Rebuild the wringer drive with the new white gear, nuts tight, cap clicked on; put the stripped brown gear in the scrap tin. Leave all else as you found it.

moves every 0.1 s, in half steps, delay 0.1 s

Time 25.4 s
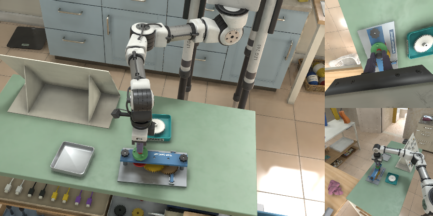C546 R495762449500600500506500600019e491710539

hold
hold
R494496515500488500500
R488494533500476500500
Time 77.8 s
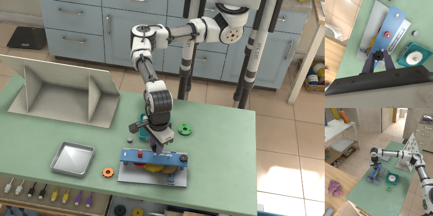C546 R511763448500600500446500584026e492711536

R606514491499558497500
R606518491498558499500e518504460
R602526491500556500500e521504459
R577552493500542500500e518520464
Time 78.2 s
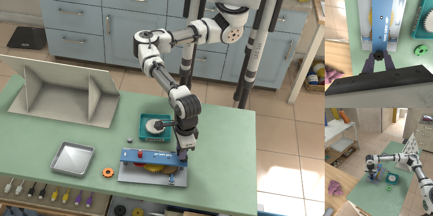C546 R533766447500600500483500599026e496712529

R546584496501526498500e513544477
R520590497500514500500e507544492
R507586499500508500500e505546496
R503560499e503532499
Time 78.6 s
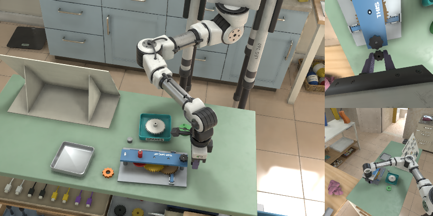C546 R544780446500600501505499600026e499718523

R500544500e500520500
R499518497e500504500
R500510500500500500516e500504500
R500506500
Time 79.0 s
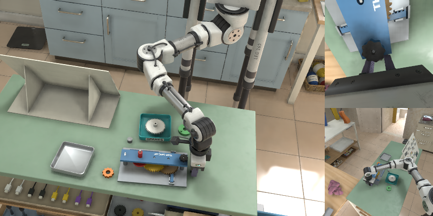C546 R545789446500600501506499600026e499723523

hold
hold
hold
hold
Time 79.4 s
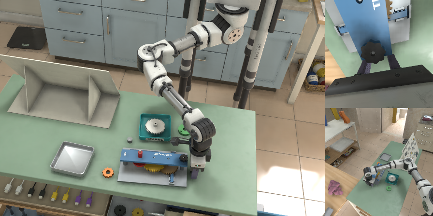C546 R545790446500600501506499600042e499723523

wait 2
R500480500
R502456501500502500506
R500426500500518500500
R497412501500538500500
